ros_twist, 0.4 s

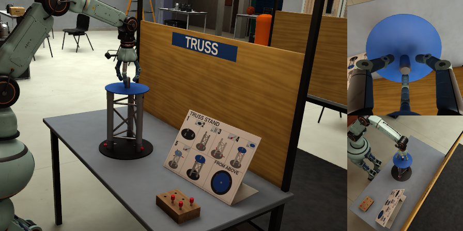R 533 -44 1069, 3 3 -100, 78 62 4, 54, tips 0 -35 146, 30 17 147, -31 18 146. Base. Camera -548 -1309 1484, 70 63 -33, 68 -73 6

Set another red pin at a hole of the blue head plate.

twist: {linear: {x: 0.001, y: 0.000, z: 0.047}, angular: {x: 0.00, y: 0.00, z: 0.00}}
gripper: {position: 0.057}
thumb: {thumb_x: 0.000, thumb_y: 0.000, thumb_z: 0.000}
index: {index_x: 0.000, index_y: 0.000, index_z: 0.000}
middle: {middle_x: 0.000, middle_y: 0.000, middle_z: 0.000}
cmd_vel: {linear: {x: 0.000, y: 0.000}, angular: {z: 0.000}}
